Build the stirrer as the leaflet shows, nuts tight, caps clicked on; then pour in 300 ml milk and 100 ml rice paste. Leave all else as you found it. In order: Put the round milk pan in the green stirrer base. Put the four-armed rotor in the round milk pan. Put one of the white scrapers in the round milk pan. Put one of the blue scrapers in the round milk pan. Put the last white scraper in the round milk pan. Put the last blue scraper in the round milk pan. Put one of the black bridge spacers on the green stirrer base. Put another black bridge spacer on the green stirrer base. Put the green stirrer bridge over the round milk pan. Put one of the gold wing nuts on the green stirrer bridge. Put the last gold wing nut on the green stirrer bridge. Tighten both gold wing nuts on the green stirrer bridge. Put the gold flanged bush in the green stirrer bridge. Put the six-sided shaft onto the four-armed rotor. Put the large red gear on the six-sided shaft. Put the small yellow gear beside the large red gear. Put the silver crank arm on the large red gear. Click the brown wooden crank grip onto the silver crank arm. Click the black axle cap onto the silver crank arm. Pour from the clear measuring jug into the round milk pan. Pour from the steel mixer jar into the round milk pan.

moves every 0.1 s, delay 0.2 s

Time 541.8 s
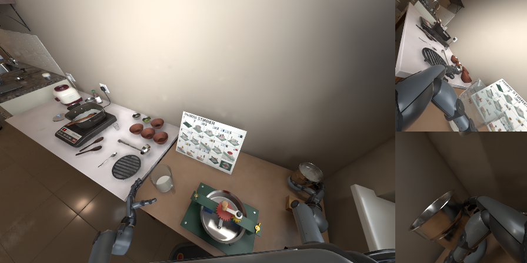C545 R650683333493529595600500507096t517477617i530616617m506618618r481617615e578622230 L434679316568504573573498432096t517526616i530381616m506380617r481381614e440621202 E496546

R499501505
hold
hold
Ri500497502m500498502r500497502
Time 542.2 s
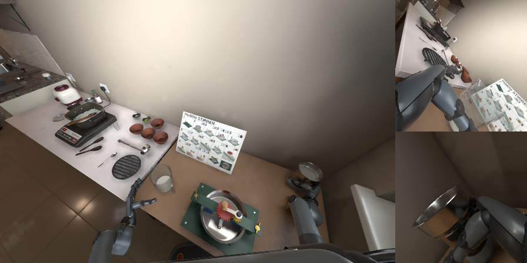C545 R649684337493529595600500507096t517477617i530616617m506618618r481617615e578623235 L434679316568504573573498432096t517526616i530381616m506380617r481381614e440621202 E496546

Ri499495503m500495503r501494503
Rm500495503r501494503
Ri499495503m500495503r501495503
Ri500496503m500495503r500496502
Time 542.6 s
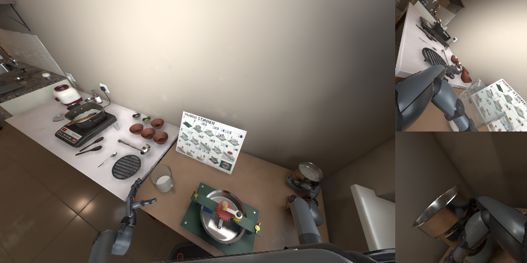C545 R649684337494529595600500507096t517477617i530612620m506614621r481612618e578623235 L434679316568504573573498432096t517526616i530381616m506380617r481381614e440621202 E496546

Ri499495503m500495503r500496502
Ri500498501m500495502r500496502
Rm500495501r500496501
Rm500495500r500496501
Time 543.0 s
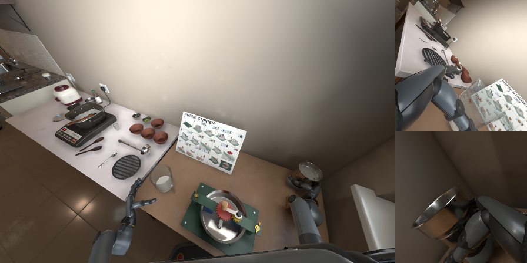C545 R649684337494529595600500507096t517477616i529610622m506608624r482608620e578623235 L434679316568504573573498432096t517526616i530381616m506380617r481381614e440621202 E496546

Rm500495500r500495500
Rm500495500r500495500
Rm500495500r500495500
Rm500495500r500495500
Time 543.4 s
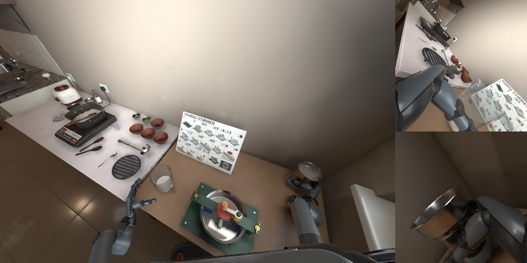C545 R649684337493529595600500507096t517477616i529609622m506601624r483601621e578623235 L434679316568504573573498432096t517526616i530381616m506380617r481381614e440621202 E496546

Rm500495500r500495500
Rm500495500r500495500
Rm500495500r500495500
Rm500495500r500495500
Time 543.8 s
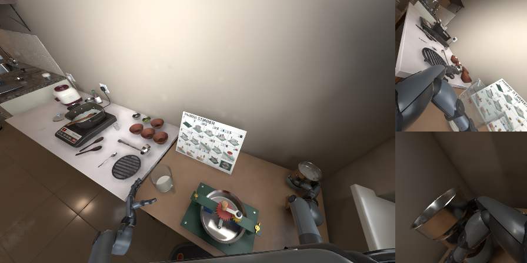C545 R649684337493529595600500507096t517477616i529609622m506595624r483595621e578623235 L434679316568504573573498432096t517526616i530381616m506380617r481381614e440621202 E496546

Rt500501500i500497501m500499500r500501500
Rt500511504i499491503m500497500
Rt500521507i499486504m500494500
Rt500526507i499485504m500492500
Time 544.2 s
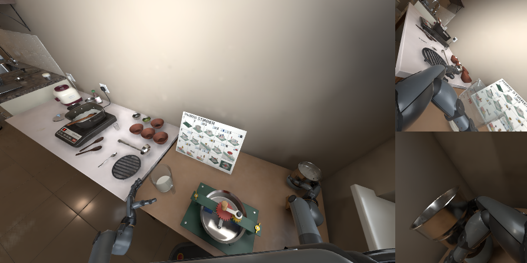C545 R649684337494529595600500507096t517478617i529607623m506593624r483593621e578623235 L434679316568504573573498432096t517526616i530381616m506380617r481381614e440621202 E496546

Rt500519504i500490502
Rt500517503i500488503
Ri499486503m500491499
R502499500t500517502i499485503
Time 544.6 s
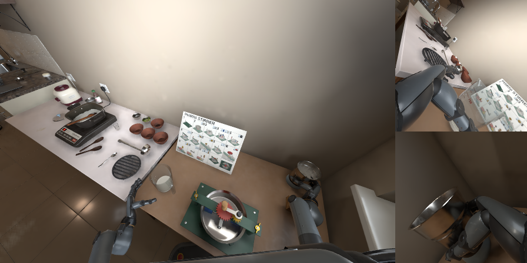C545 R649684337493529595600501507092t517489622i529603625m506592625r483594621e578623235 L434679316568504573573498432096t517526616i530381616m506380617r481381614e440621202 E496546

hold
R501498499
R500496499t499514502i500487503m500488500
R500493500
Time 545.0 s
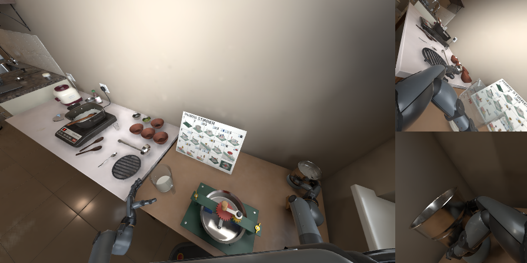C545 R649684337493529595600501507090t517491622i528600625m506593624r483594621e578623235 L434679316568504573573498432096t517526616i530381616m506380617r481381614e440621202 E496546

R500490500
R500491500t503513502i500485503
R499493500
R499495500
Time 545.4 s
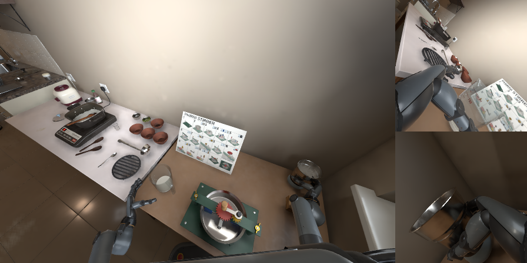C545 R649682337493530595600501507091t514490622i529601625m506593625r483595621e576623234 L434679316568505573573498432096t517526616i530381616m506380617r481381614e440621202 E496546

R499496500i500488502
hold
hold
hold
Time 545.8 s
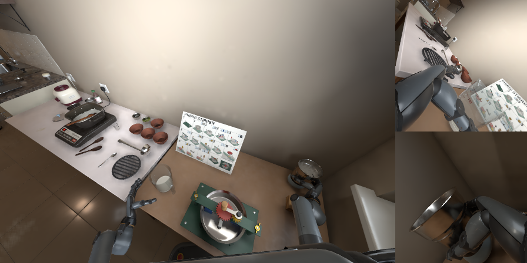C545 R649680337494529595600501507089t515490622i528599625m506593625r483595621e575623234 L434679316568505573573498432096t517526616i530381616m506380617r481381614e440621202 E496546

hold
hold
R500498499
Rt504513502i500490503m499488500
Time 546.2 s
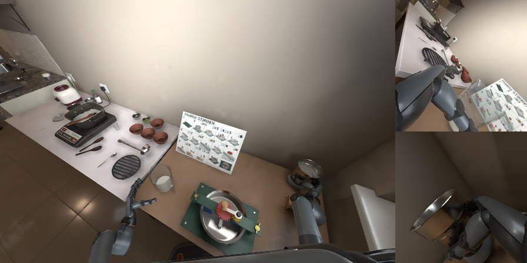C545 R649680337494529595600501507089t515490622i528598625m506593625r483595621e576623234 L434679316568505573573498432096t517526616i530381616m506380617r481381614e440621202 E496546

hold
hold
R499496499 L499498500
R499490499t502512502i500487503m499489500e498493500 L499492500e496492500
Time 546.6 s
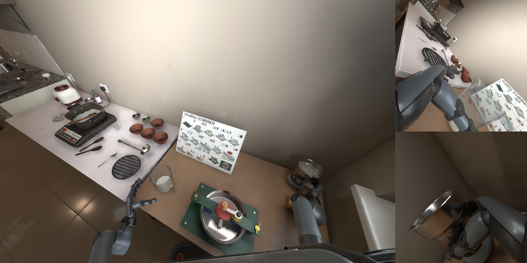C545 R649680337494529595600500507091t516490622i529601625m506593625r483595621e576623233 L434679316568505573573498432096t517526616i530381616m506380617r481381614e440621202 E496546

R499482499e499484501 L499484499e496483500
R500475500e499479500 L499478499e499478500
R500472500e496480498 L500474499e500477497
R500473499t502512502i500486503m499490499e496480498 L500474500e500478497
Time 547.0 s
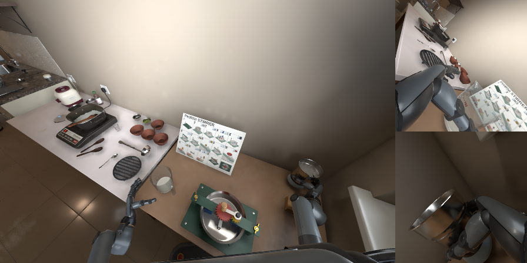C545 R649680337493529595600500507091t516490622i529601625m506592626r483595621e575624233 L434678316568505573573498432096t517526616i530381616m506380617r481381614e439620201 E496546

R499478499e499479499 L500478500e500479500
R499479499e500479500 L500480499e500480501
R499477500i500487503m499490500e500479500 L499480500e500480501
R499479500i500488503m499490500e501479500 L499481500e500480502
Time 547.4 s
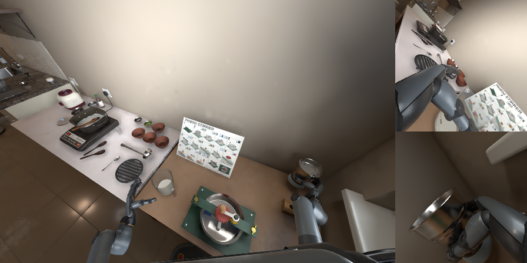C545 R649679337494529595600500507091t516490622i528600625m506593626r483595621e574624233 L434677316568505573573498432096t517526616i530381616m506380617r481381614e439620201 E496546

R499485499t502511502i500487503m499490500e504478502 L499486499e501482505
Ri500486503m499490500e504487502 L500493499
Ri500486503m499490500
R500499500i500487503m499490500
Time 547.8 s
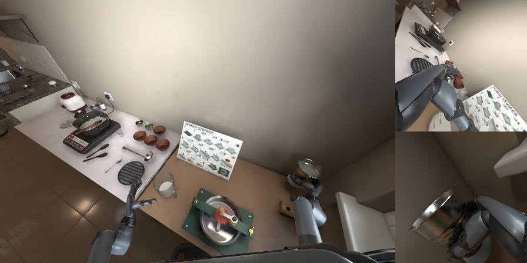C545 R649681337494529595600500507091t516489622i529601625m506592626r483595621e575624234 L434679316568504573573498432096t517526616i530381616m506380617r481381614e439621202 E496546

Ri500488502m499490499
Rt502512502i500488503m499490499
R499497499i500487503m499490499
R495497497500499500500i500487503m499491500
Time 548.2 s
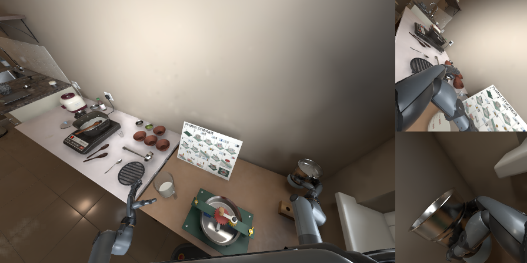C545 R649680337493529595600500507091t516489622i529601625m506592626r483595621e575624234 L434679316568505573573498432096t517526616i530381616m506380617r481381614e439621202 E496546

R490496495499497500500i500488503m499491500
R482494490499493501500i500488503m499491500
R474490487499490501500i500487503m499490499
R468487483499488501500i500487503m499490499
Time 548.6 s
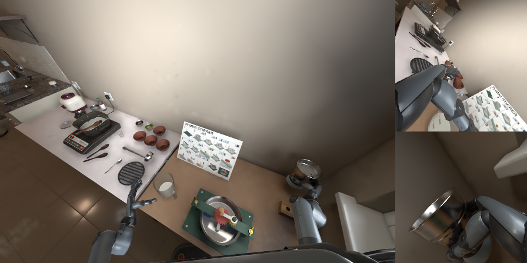C545 R646680336490530595600501510091t516489622i529601625m506592626r483595621e574623231 L434679316568505573573498432096t517526616i530381616m506380617r481381614e439621202 E496546

R464484483499486500500i500488502m499490499
R463483482499485500500i500488502m499491499
R463482482500485500500i500487503m499491499
R463483481501484500500i500486503m499491499
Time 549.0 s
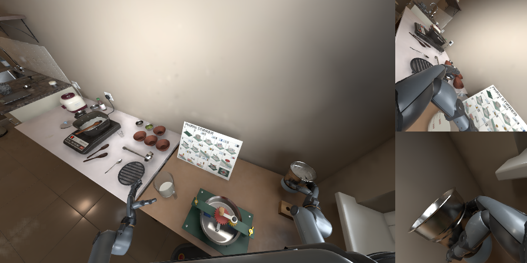C545 R630674328471533590595502530092t516489622i529601625m506592626r483595621e579617212 L434679316568504573573498432096t517526616i530381616m506380617r481381614e439621202 E496546

R462483481501483501500i500487503m499491500
R463484479501483501500i501488502m499491499
R464485478501484501500i501488502m499490499
R464486476501483501500i500487503m499490500
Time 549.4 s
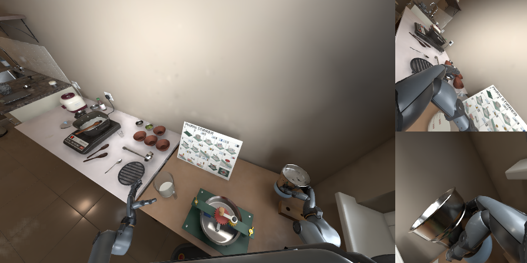C545 R615668321453532582587502549091t516489622i528600625m506592626r483595621e587607202 L434679316568504573573498432096t517526616i530381616m506380617r481381614e439621202 E496546

R465487475501482501500i500486503m499491500
R467490474501483501500i500487503m499491500
R468492472501483502500i501488502m499490499
R469494470502483503500t503512502i501488502m499490499
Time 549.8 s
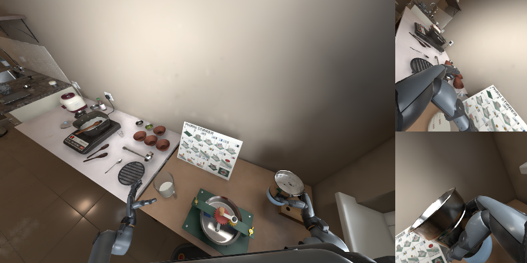C545 R597662308432531567571502571091t516489622i528600626m506592626r483595621e601590195 L434679316568504573573498432096t517526616i530381616m506380617r481381614e439621202 E496546

R470495469502483502500i501487503m499490499
R471496467502483502500i500486503m499491499
R472496467502484502500i501487503m498491499
R473497466502485502500i501488502m498491499
